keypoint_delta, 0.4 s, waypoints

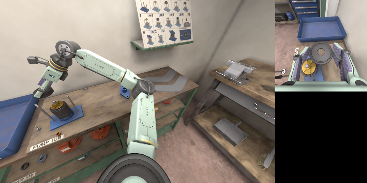R -457 286 332, -71 65 -27, -36 0 93, 70. Base. Camera 486, 0 67 74, 100 0 0

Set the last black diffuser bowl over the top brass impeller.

R548496475509499497504500476 B500500500
